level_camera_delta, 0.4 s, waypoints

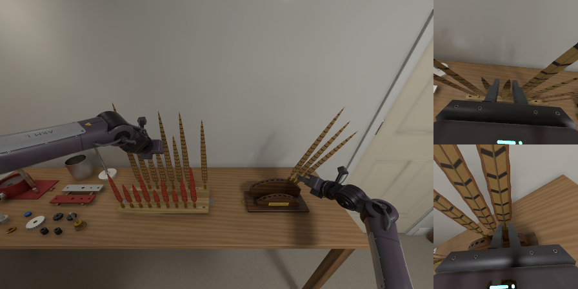R 391 521 542, -27 43 86, 85 53 0, 11. L -260 391 574, 0 70 71, 100 0 0, 28. Base. Head 0 31. Camera 650, 0 53 85, 100 0 0

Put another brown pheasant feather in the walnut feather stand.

R497505500500500500496 L500500500499500500484 B500500500
